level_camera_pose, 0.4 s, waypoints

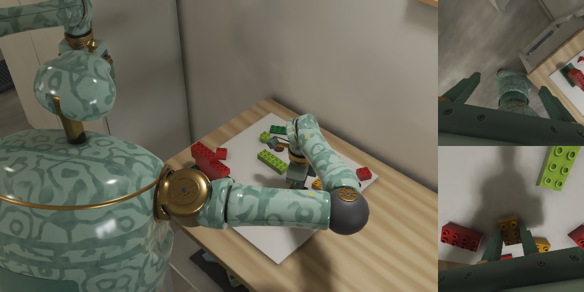R 172 1037 952, 1 100 0, 37 0 93, 30. L -374 786 1132, 0 100 0, 97 0 -25, 110. Base. Camera 1822, -3 67 74, 100 4 0
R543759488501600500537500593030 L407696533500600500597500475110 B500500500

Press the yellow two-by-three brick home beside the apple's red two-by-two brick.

R543754488500600500537500593000 L407697533
